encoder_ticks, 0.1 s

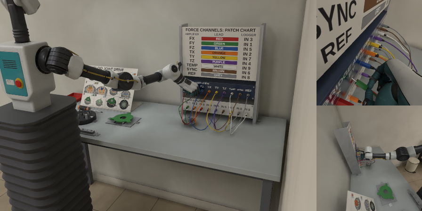R joints 53 26 35 -15 -58 85, 624 -596 152, 41 1 -91, 2 -100 -1, 0, tips 17 37 106, 19 53 108, 7 45 64, -10 43 56, -22 41 51. Torso joints 439. Base. Camera -932 -1103 736, 84 40 -36, 41 -91 -5
2647,2342,2443,1875,1390,3015,0,17,37,106,19,53,108,7,45,64,-10,43,56,-22,41,51,439,0,0,2048

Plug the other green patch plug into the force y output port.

2624,2348,2489,1892,1378,3018,1,18,45,102,20,45,103,7,44,64,-10,43,56,-22,41,51,439,0,0,2048
